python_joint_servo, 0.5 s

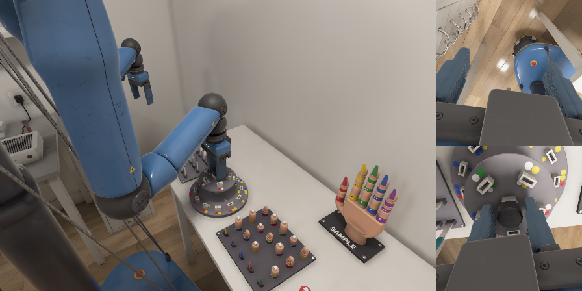R joints -15 -10 112 0 -102 27, 362 -142 107, 0 0 -100, -21 -98 0, 39. L joints 30 11 97 0 -109 -25, 444 425 157, 0 0 -100, 9 -100 0, 94. Torso joints 799. Base. Camera -40 -596 634, 55 60 -58, 71 -70 -5
right.servo_j([-0.255, -0.176, 1.960, 0.001, -1.784, 0.466])
right.gripper.move(0.039)
left.servo_j([0.521, 0.196, 1.701, -0.002, -1.895, -0.436])
left.gripper.move(0.094)
torso.move(0.799)
base.move(0.000, 0.000, 0.000)

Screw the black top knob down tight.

right.servo_j([-0.255, -0.176, 1.962, 0.001, -1.787, 0.319])
right.gripper.move(0.001)
